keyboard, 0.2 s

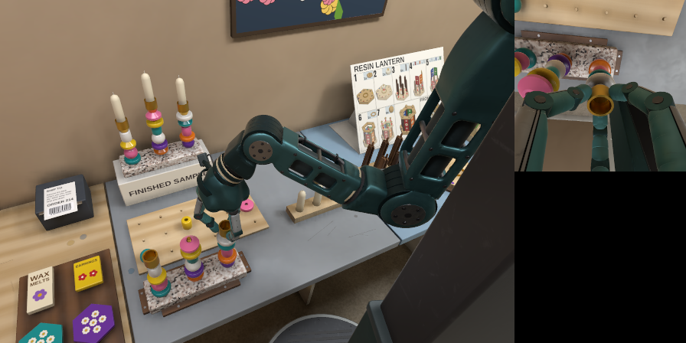R -50 561 431, 1 100 0, 100 -1 1, 24, tips 0 -20 153, 18 10 153, -18 11 153. Base. Camera 730, 2 68 73, 100 -3 0

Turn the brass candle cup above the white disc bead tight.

> q2 x13 thumb 0 -10 4 index 12 7 6 middle -13 7 6
